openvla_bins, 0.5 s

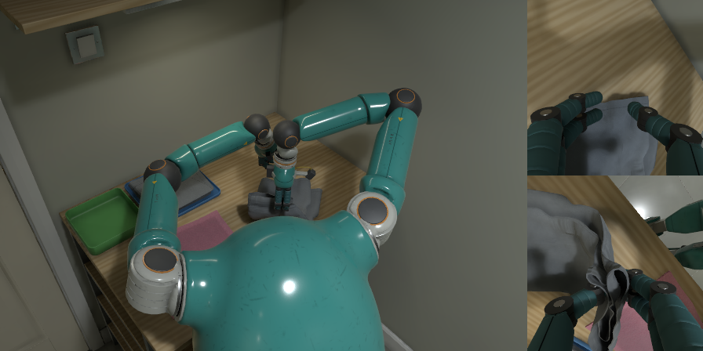R 50 83 1237, -4 79 61, -2 61 -79, 0, tips 0 -10 145, 12 4 147, -12 5 147. L 50 -44 1424, 29 39 87, 96 -16 -25, 29, tips 0 23 145, 12 -23 147, -12 -23 147. Base. Camera 1820, 4 -74 -67

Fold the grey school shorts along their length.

130 129 127 128 128 128 1 128 128 128 128 128 128 128 128 128 152 136 137 157 168 177 60 128 128 128 128 128 128 128 128 128 128 128 128
